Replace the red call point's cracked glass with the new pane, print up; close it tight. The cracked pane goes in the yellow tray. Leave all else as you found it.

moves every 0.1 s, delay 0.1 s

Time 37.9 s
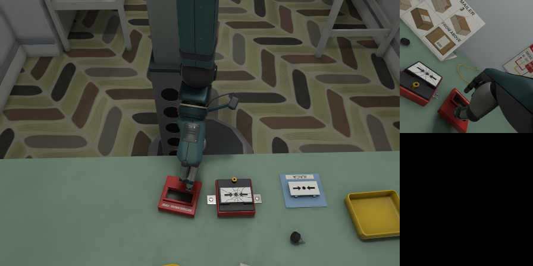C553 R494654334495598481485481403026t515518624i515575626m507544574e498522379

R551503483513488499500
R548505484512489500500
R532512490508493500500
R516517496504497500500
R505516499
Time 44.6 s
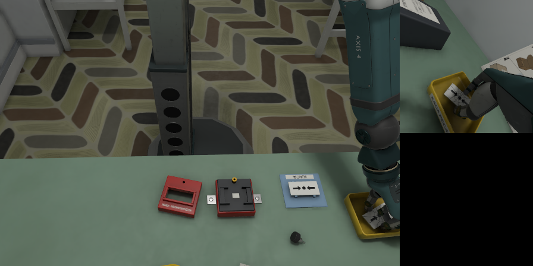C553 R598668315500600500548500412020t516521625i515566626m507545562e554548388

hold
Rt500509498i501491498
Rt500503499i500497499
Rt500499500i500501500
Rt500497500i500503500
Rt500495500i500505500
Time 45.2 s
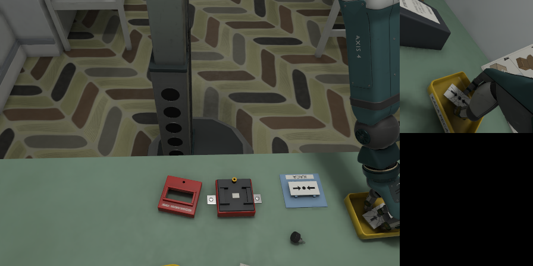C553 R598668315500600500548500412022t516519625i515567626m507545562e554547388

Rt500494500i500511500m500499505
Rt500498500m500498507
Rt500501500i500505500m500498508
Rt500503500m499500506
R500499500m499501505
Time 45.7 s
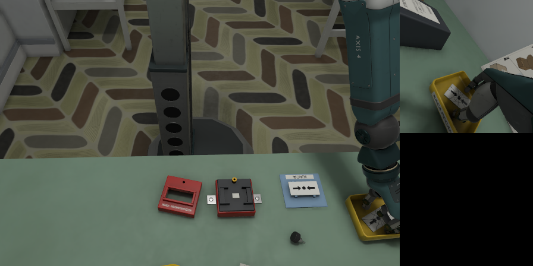C553 R598668315500600500548500412031t516515625i515578626m507543569e554548388

Ri500499500
R500496500m500500502
R500491500
R500480500
R499469500500501500500
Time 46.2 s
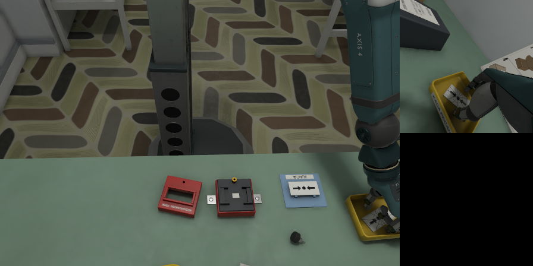C553 R598667315500600500548500412028t516517625i515577626m506543574e554545388

R490461503501503499500
R480460508502506497500
R466472514502510496500
R456487518503514494500
R451498521503516494500
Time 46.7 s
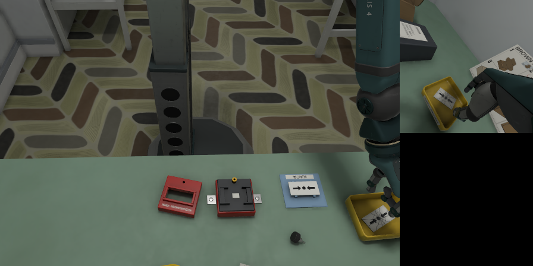C553 R590649318504600500540499408028t516517625i515577626m506543574e552523386

R450502520503516494500
R451504520502516494500
R453507520502516494500
R460517517502513495500
R468526513501510496500
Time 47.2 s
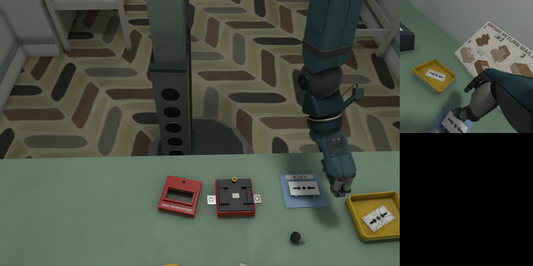C553 R566650330516599501512499401028t516517625i515577626m506543574e542515383

R481527507501506498500
R491522503500503499500
R497512500500501500500
hold
hold
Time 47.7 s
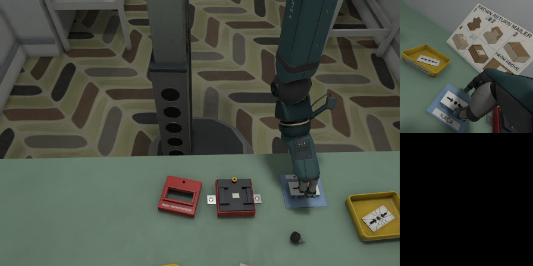C553 R558661334520598500502500400028t516517625i515577626m506543574e538524380

hold
R500500500
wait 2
R500507501
R501514501
R501515501
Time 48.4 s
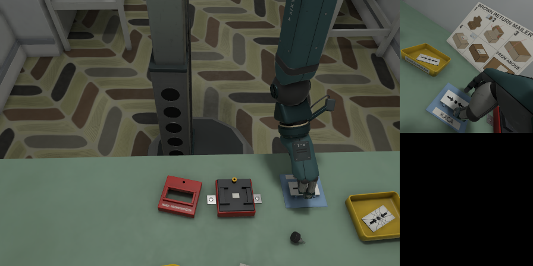C553 R558663334520598500502500400028t516517625i515577626m506543574e538525380

R500512500499500500500
R500510501
R500508501
R500505500
hold
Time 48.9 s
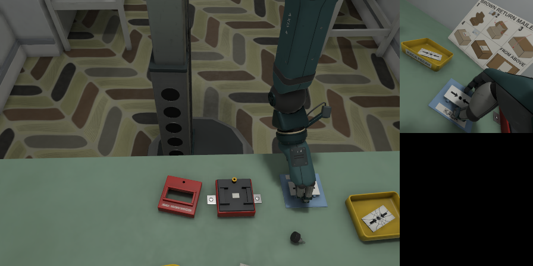C553 R558669334520598500502499400028t516517625i515577626m506543574e538532380

hold
Rt499501500
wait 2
Rt499505500i500494500
hold
Rt499505500i500494500
Rt499506500i500493500
Ri500493500
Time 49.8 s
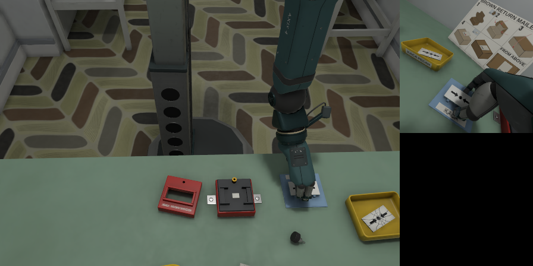C553 R558669334520598500502500400025t516518625i515572626m506543574e538532380

Rt499507499i500493499
Rt500504499i500497499
Rt500508499i501494499m500500499
Rt500512498i501491498m500500497
Rt500515497i501488497
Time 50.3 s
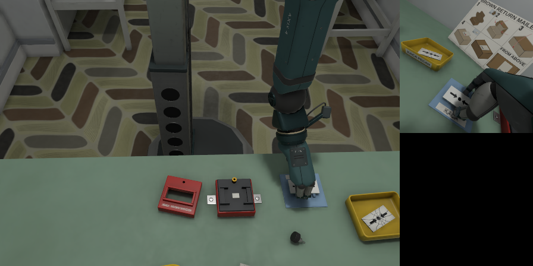C553 R558669334520598500502500400022t516518625i515566626m506543574e538532380

Rm500500497
Rm500500497
Rm500500497
Rm500500497
hold
R500499500m500500497
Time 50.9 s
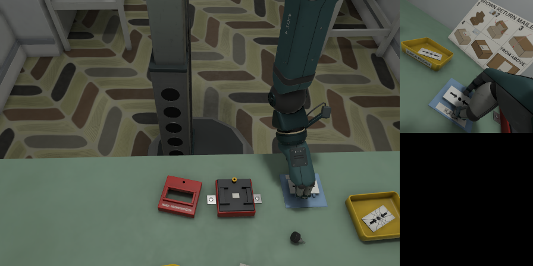C553 R558669334520598500502500400020t516519625i515565626m506544568e538532380

R500495500
R500487500t500512498i501491497m500500497
R500478500t500508499i501494498m500501498
R496469499500500501500t501507499i501495499m500501499
R490463497501500502500i501494499m500500501
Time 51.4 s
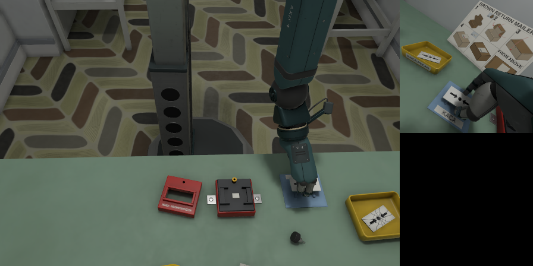C553 R558664334520598500502499400020t515520624i515566625m506544564e538527380

R481468495502500504500t501508499i501493499m500500502
R471483493503500506500i501491498m500500501
R465495492503500507500t500507499i501492498
R463501491504500507500i501493498
R462502491504500507500m500500501
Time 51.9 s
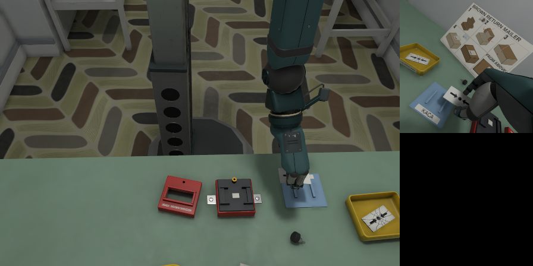C553 R544652332512599504502503400020t515520624i515566626m506544565e528514380

R462501492504500506500t500508499i501492498
R462501491504499506500t500510499i501491498m500500499
R462502491504499506500t501508499i501492498
R464503492504499505500t501509499i501491498
R468503493503499504500t501510498i501489497m500501499
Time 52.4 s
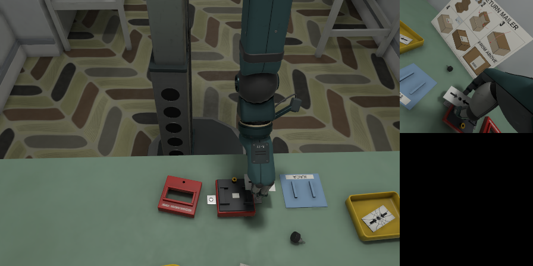C553 R526653328502599511502511401020t515520625i515566625m507544565e519514379

R476506494502500503500t501512498i502488497m500501498
R485512497502500502500t501510498i502490498
R492512499t500507499i501493499
Rm500499502
Rt501506499m500499503
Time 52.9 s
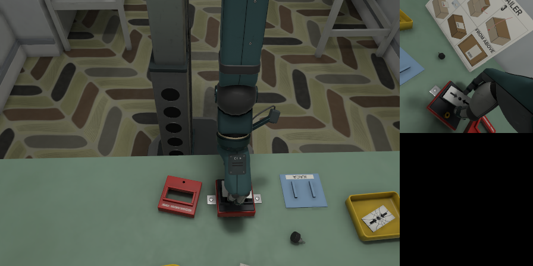C553 R516657326497599515502515401021t515520625i515567626m507545563e513518378

hold
Rm500500502
hold
hold
R500503501499499501500
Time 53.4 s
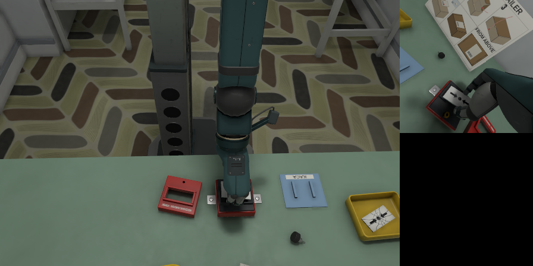C553 R515657326497599515502515401021t516520625i515567626m507544566e513518378

R499505501498498501500
R500506500
R500505500
R500505500
R500505500
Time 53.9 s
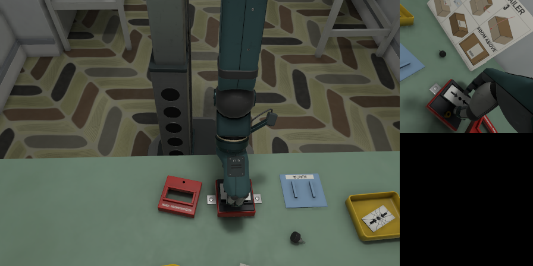C553 R515660327496599514504514401021t516520625i515567626m507544566e513520378

R501504500
R502502500
R503500500
R503501500
hold
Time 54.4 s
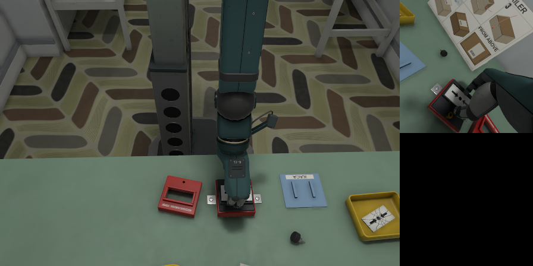C553 R516661326496599513504514401021t516520625i515566626m507544566e513522377

R501502499
R500502499t500508499i501492498
R500502498i501494498
R499502498t500510499i501493498
R499502498499500500500t501512498i501493498m500500499
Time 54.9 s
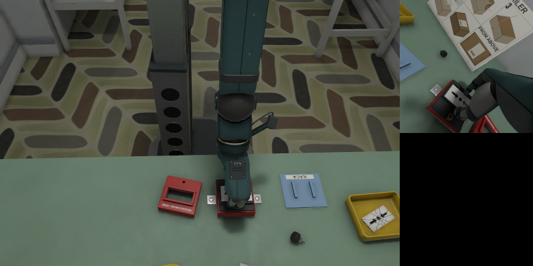C553 R516661326496599513504513401021t515518625i515565625m507544566e513523377

R499502499494500500500t502513498i501492498m500500498
R499502501490500500500t502514498m500501497
R499502503491500500500i502490498
R500502502494500500500
R500501501
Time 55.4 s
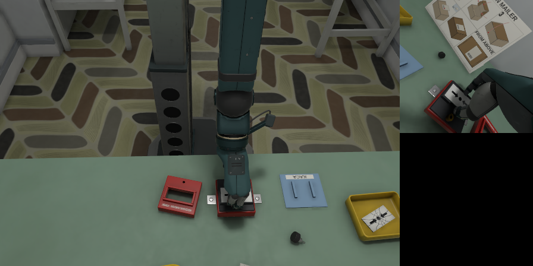C553 R516662326496600502504502400021t516519625i515565625m507545563e513524377

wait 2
Rt500509498i500493498
Rt500503500i500498500
Rt500499500i500501500
Rt500497500i500503500
Rt500496500i500505500
R500501500
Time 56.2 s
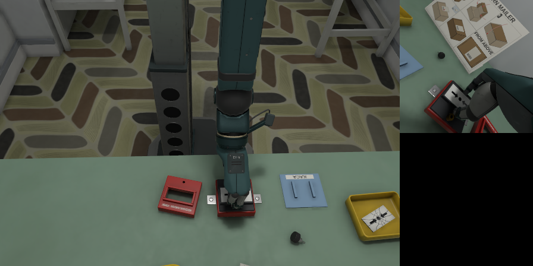C553 R516662326496600500504500400024t515517625i515567625m507545563e513524377

Ri500504500
Ri500504500
hold
Ri501503501
Rt501498500i501503501
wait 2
R500494500t501496499i500509500m500499505
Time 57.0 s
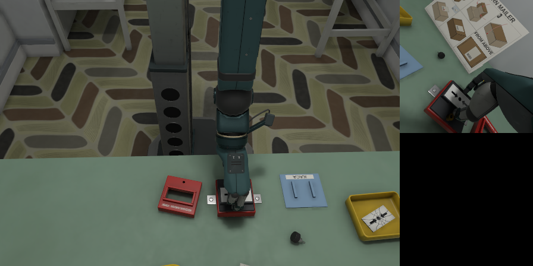C553 R516662326496600500504500400028t515515625i516571626m507545563e513524377

R498487501500501500500t500497499m500500506
R488484505497503499500i499504499m500500506
R476486509494506499500t499503500i499499499m500500506
R462496514491509499500t499505501i499497500
R454506517489511500500m500499504
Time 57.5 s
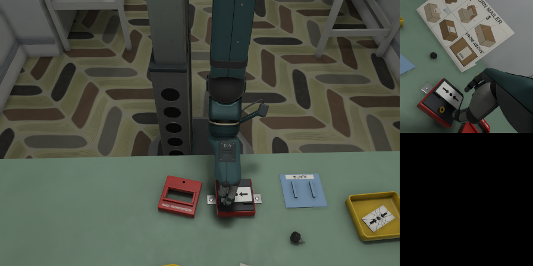C553 R509656328497600495498494400032t515514624i515578625m507544572e510519378

R451511519488512500500
R454511518489512501500t500501500
R463509514491509501500
R474506509494506501500
R486503505497503501500
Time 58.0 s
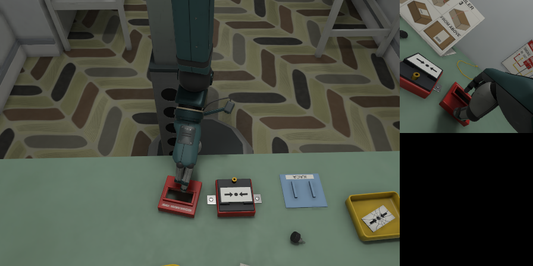C553 R488660337493597477479476405027t515517625i515576626m507544574e496527379

hold
hold
hold
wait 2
R501506498
R503513497
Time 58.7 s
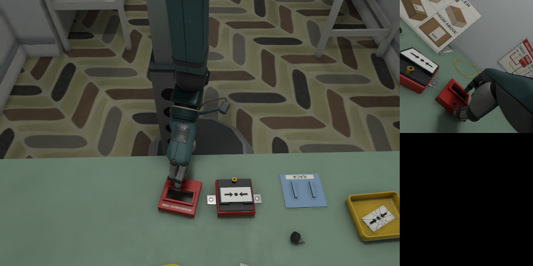C553 R486661337492597476478475406027t515517625i515576626m507544574e493529379

R503515498
R501512499500500500500
R500507500
hold
hold
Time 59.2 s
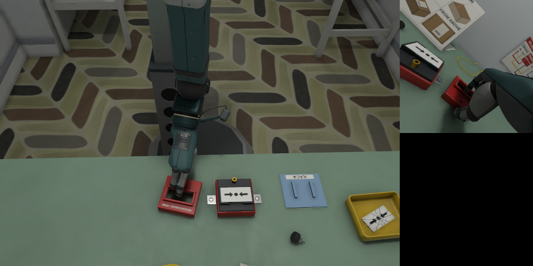C553 R486667336493597476478475406027t515517625i515576626m507544574e494535379

hold
Rt500505500i500494500
hold
Rt500505500i500494500
Rt500505500i500494500
Rt500502499i500497499
Rt501506498i501493498m500500498
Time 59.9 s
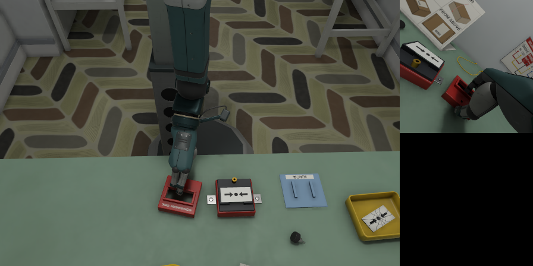C553 R486667336492597476478475406021t515522625i515571626m507544574e494535379

Rt501510498i502490498m500500497
Rt501511498i501490498m500500497
Rm500500497
Rt501511498i501490498m500500497
Rm500500497
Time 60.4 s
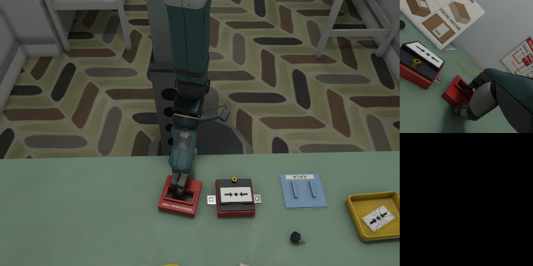C553 R486667336492597476478475406019t515522624i515569625m507544571e494535379

Rm500500497
hold
R500493500m500500497
R500480500
R507469500499499500500m500500497
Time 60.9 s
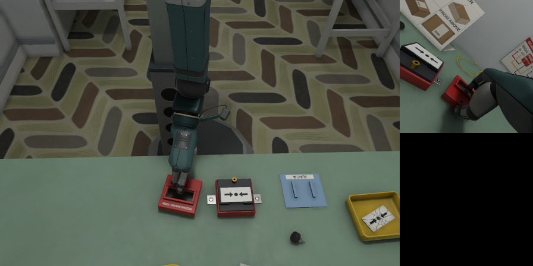C553 R486665336492597476478475406019t515522624i515569625m507544566e494534379

R518464500499496500500
R532472501499493501500
R546487502500489501500m500501499
R552498502500488500500
R551501502499489500500
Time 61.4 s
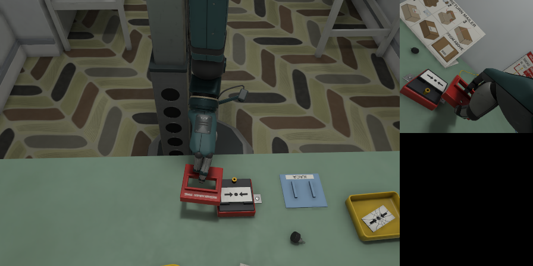C553 R501652337494596474490474404019t515522624i515569625m507544563e501521379

R542503502499491500500
R529507501499493500500
R516510500
R507513500
R503511500
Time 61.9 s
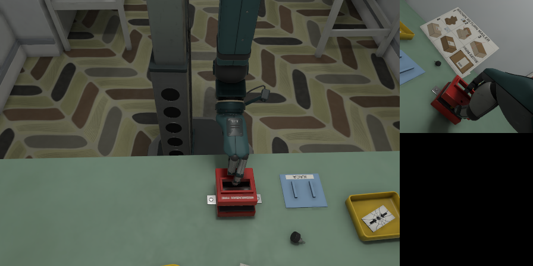C553 R517656337498596472502472404020t515522624i515569625m507545563e513524377

hold
R501501501500500500500
hold
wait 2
R500501499
R499503498
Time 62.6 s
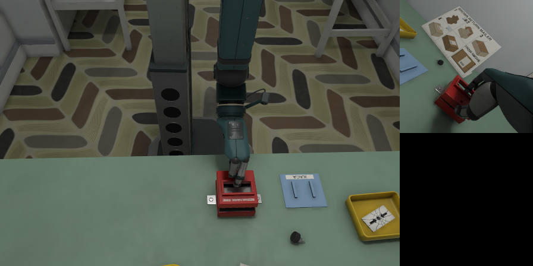C553 R517658337498596472502472404020t515522624i515569625m507545563e514527377

R499504497
R499504498499500500500
R500503499
R500503499
hold
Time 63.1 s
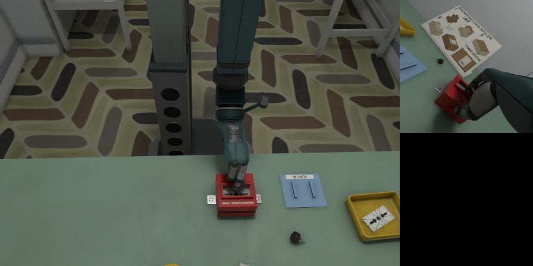C553 R517660335498596472502472404020t515522624i515569625m507545563e514529377

R500501498
R500501498501500500500
R500501499502500500500
R500500499503500500500
R500500499503500500500
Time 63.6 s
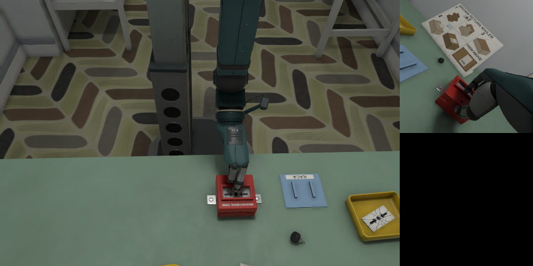C553 R517661335498596474502474404020t515522624i516569625m507545563e514529377

R500501499503500500500
R500501500
hold
hold
hold
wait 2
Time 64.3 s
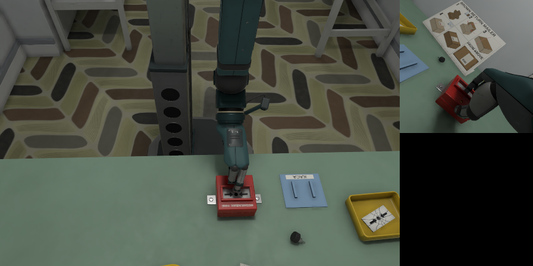C553 R517661335498597477502477403020t515522624i515569625m507545563e514528377

hold
hold
Rt500506499i500495499
Rt500501500i500499500
Rt500498500i500502500
Rt500496500i500504500
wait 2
Rt500501500i500502500m500499505
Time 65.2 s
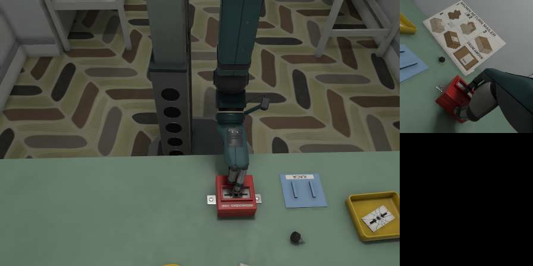C553 R517661335498597477502477403025t515518624i515573626m507545563e514528377

Rt500501500i500501500m500500506
R500499500m500500506
R500498500m499500506
R500494500m499499505
R500486500500502498500
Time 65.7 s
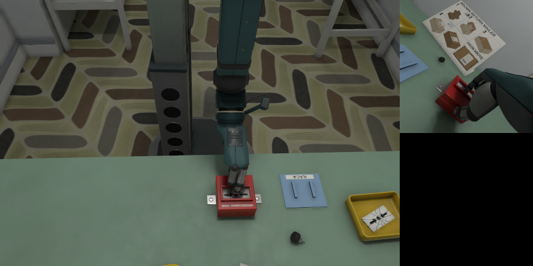C553 R517661335498597477502477403025t515519624i515574626m507544570e514528377

R505481495501504494500m500500502
R516482484502507489500
R527487473503508485500
R536494466503508484500
R541499463504508483500
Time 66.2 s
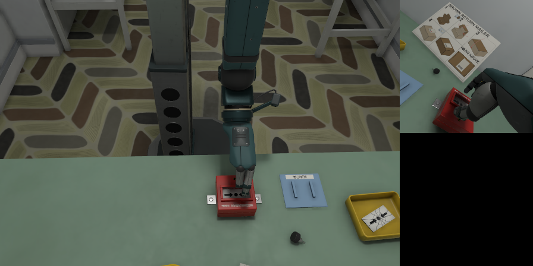C553 R523653329510597478490479403025t515519624i515575626m506543574e517521378

R542501462504508483500
R540503462504509483500
R538508466505510483500
R530515473505511485500
R515521486503510488500
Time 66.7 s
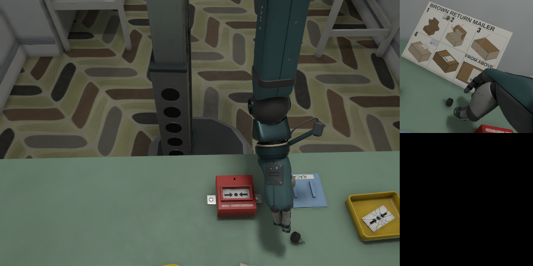C553 R544654309536591481470492405025t515519624i515575626m506543574e527527378

R504520496502507492500
R499513500
R499506500
hold
hold
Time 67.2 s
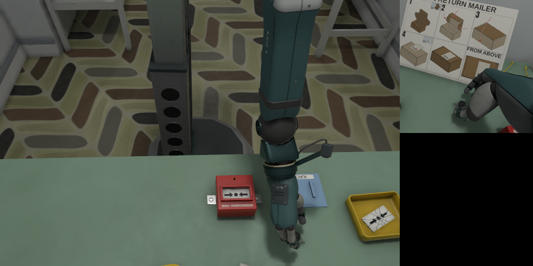C553 R549662305545587481460500408025t515519624i515575626m506543574e528537378

hold
hold
R498505500
R498511500
R499513500500500500500
R499511500
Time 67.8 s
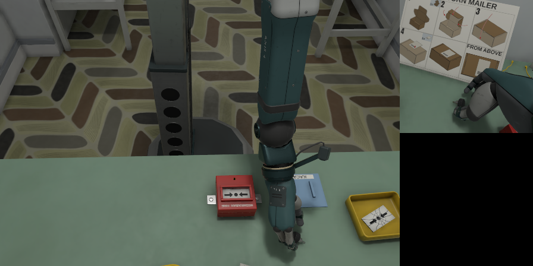C553 R548665305545587480460500408025t515519624i515575626m506543574e528539378

R499509501
R499508501
R500505500
hold
hold
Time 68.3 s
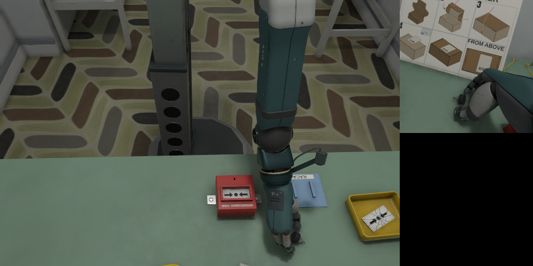C553 R548669305545587480460500408025t515519624i515575626m506543574e528544378

hold
Rt500505500i500494500
hold
Rt500505500i500494500
Rt500504500i500494500
Rt500504500i500494500
Rt500504500i500494500
